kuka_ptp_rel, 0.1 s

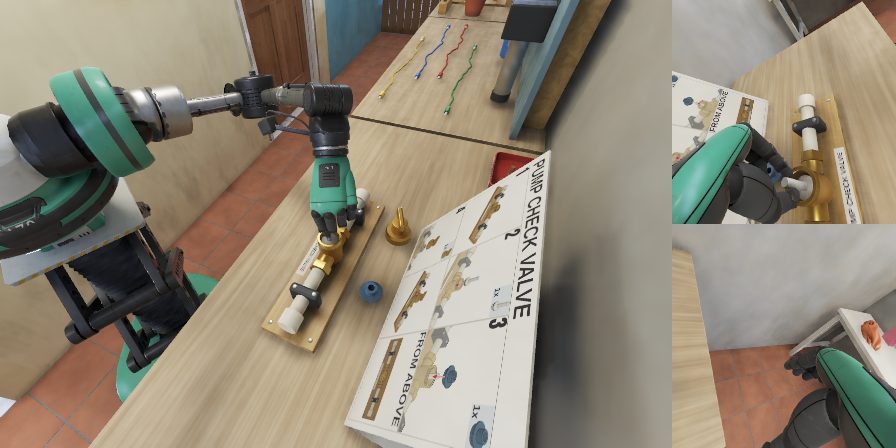R joints 113 35 -80 104 -114 100 -99, 547 -90 1047, 0 0 -100, 96 -30 0, 96, tips 15 -12 123, 21 106 124, 4 106 125, -13 107 122, -28 104 102. L joints -20 76 50 106 99 -80 -31, 438 444 957, -1 4 -100, -79 61 4, 6, tips 15 -30 124, 16 -56 126, 7 -45 63, -10 -42 56, -22 -42 51. Torso joints 186. Base. Camera 755 261 1396, -55 35 -76, 59 81 -5

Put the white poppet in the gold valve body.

R: PTP_REL {A1 -0.02, A2 -0.07, A3 -0.03, A4 -0.12, A5 -0.02, A6 -0.04, A7 -0.05}
L: PTP_REL {A1 0.33, A2 3.94, A3 -2.01, A4 -3.38, A5 2.36, A6 2.01, A7 -0.87}
L: GRIP(14.7)
L: SET_thumb({thumb_x 0.0, thumb_y 4.6, thumb_z 0.0})
L: SET_index({index_x 0.0, index_y -6.3, index_z -0.1})
L: SET_middle({middle_x 0.0, middle_y -1.0, middle_z 2.9})
L: SET_ring({ring_x 0.2, ring_y 0.3, ring_z 2.6})
L: SET_little({little_x -0.4, little_y 1.0, little_z 1.1})
